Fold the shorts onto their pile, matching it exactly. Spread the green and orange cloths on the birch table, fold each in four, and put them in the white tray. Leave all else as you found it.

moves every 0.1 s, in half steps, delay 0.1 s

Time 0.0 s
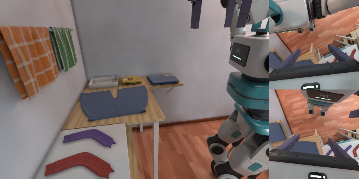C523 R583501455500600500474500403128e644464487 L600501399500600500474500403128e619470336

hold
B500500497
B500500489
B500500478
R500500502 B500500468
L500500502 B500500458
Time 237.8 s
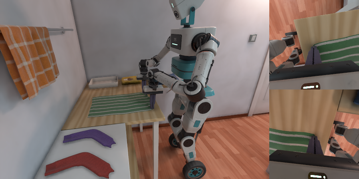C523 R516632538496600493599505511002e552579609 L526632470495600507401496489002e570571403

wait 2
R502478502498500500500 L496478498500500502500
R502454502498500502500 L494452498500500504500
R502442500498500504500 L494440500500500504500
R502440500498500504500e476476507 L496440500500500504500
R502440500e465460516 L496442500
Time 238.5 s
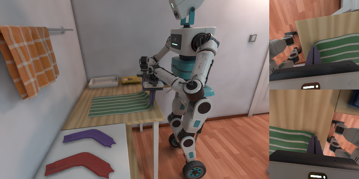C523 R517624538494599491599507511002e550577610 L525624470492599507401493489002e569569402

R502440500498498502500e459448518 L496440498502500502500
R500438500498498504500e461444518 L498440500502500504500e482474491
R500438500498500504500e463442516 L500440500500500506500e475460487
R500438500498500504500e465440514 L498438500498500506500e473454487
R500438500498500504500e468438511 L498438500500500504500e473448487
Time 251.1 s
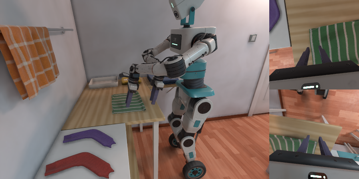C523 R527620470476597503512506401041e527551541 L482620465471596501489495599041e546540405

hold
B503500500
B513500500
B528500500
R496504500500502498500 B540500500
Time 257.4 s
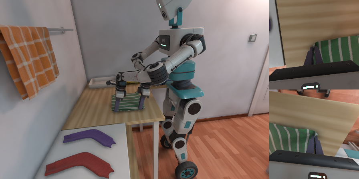C523 R504632468477597505511508401004e504557538 L460632466472596504488492599009e527548408

R500464502e490478496 L498464500
R500460502502500500500 L500458500502500500500
R500456502504500500500 L500456500502500500500
R500454502 L500456500502500500500
R500452502 L500454502
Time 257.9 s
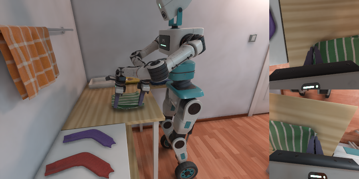C523 R504622469477597507511510401004e502552537 L460622466472596506488490599008e527544405

R498452504 L500452502
R500454504 L498452502
R498454504e492474496 L500454502
R498456504e488462499 L500456502
R500460502e488458499 L500460502
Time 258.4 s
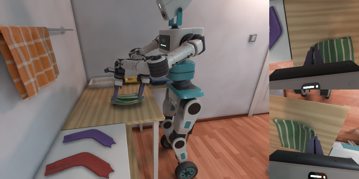C523 R504609470477597507511510401004e500546537 L460609467472596507489490599008e526538404

R500464502e490464500 L498464502
R500470502e492464498 L498470502
R500484502 L500482502
hold
R500500500
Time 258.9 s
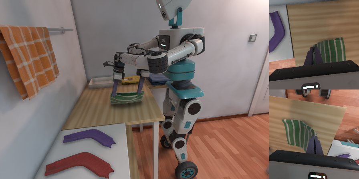C523 R504600471476597507511510401004e497536537 L460600467472596507489490599008e526534404

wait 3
L500502500
hold
R502502500
hold
R500500500
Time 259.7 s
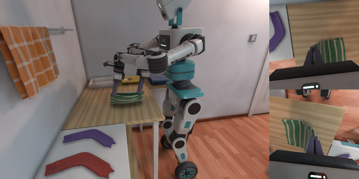C523 R504600471477597507511510401004e497537537 L460600467472596507489490599008e526534404

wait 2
R497500520498500500500 L499500518
R496500540 L496500538498500500500
R494500548496500498500 L492500546496500500500e472492539
R492500546496500498500 L492500544494500500500
R494500546496500500500 L494498542
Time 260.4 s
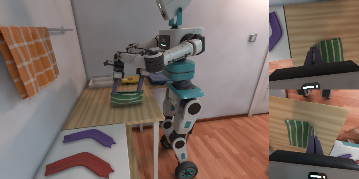C523 R503600478477597505511508401004e494538545 L459600474472596505489491599008e522533409

R494500546496500500500 L494500542498500500500
R494500546496500498500 L494500544498500500500
R494502546496500498500 L494502544496500500500
R494510546 L492508542496500500500
R494518544498500498500 L492516542496500500500
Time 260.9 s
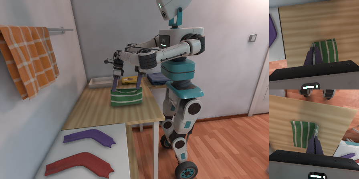C523 R501600491477597500512503401004e491539561 L457600486472596502488495599008e516533421

R494528544496500498500 L492528544
R494534546496500500500e503510560 L492534544498500502500
R494538544496500500500 L494536542496500502500
R494536542494502498500 L494536540496500500500
R496538542494500498500 L494538540
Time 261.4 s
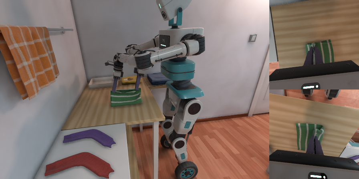C523 R500608503478597497512499401004e491542577 L455608498472596499488498599008e512537434

R496538540494500500500 L492538540498500500500
R494536538494500500500 L494536538
R494534536496500498500 L496534536498500502500
R496532534496500498500 L496532534496500502500
R497530530496500500500 L495530530
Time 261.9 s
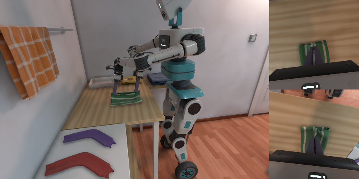C523 R498618514479597491512494401004e496547593 L453618509473596496488500599009e511542448

R497528526496500500500 L497526526
R497524524496500500500 L499524524500502500500
R497520522 L497520520
R499518520498500500500 L497518518
R499516514496500498500e511496522 L499516516
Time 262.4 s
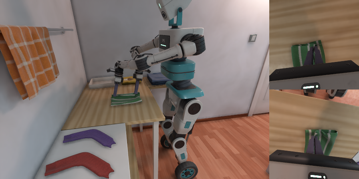C523 R497626522479597488512490401004e501549603 L452626516473596495489502599009e512546459

R499514512 L499514512498500500500
R498508508 L498508508
L500502502
hold
hold
